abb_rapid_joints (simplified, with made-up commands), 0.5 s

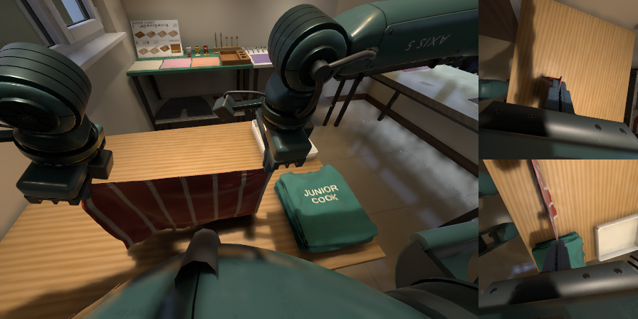R joints 122 39 -99 131 -73 83 0, 324 -112 1062, 16 0 -99, 99 -1 16, 2. L joints 132 42 -114 135 104 -99 -8, 324 227 1060, 15 43 -89, 99 -5 15, 2. Torso joints 387. Base. Head -10 46. Camera 108 -14 1316, 68 -12 -72, -17 -99 0
T_ROB_R: MoveAbsJ [122.1,39.3,-98.8,131.1,-72.6,83.2,0.2], v10, fine, tool0;
T_ROB_R: g_MoveTo 1.8;
T_ROB_L: MoveAbsJ [132.1,42.2,-114.0,134.8,104.2,-98.6,-8.1], v10, fine, tool0;
T_ROB_L: g_MoveTo 2.0;
Set_torso [387.0];
Set_base [0.0,0.0,0.0];
Set_head [-9.9,46.1];

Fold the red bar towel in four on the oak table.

T_ROB_R: MoveAbsJ [124.6,39.0,-95.8,124.5,-62.8,88.1,-5.3], v80, fine, tool0;
T_ROB_R: g_MoveTo 0.6;
T_ROB_L: MoveAbsJ [132.7,42.0,-112.8,130.7,109.5,-101.4,-12.0], v40, fine, tool0;
T_ROB_L: g_MoveTo 0.9;
Set_base [0.0,-0.1,0.0];
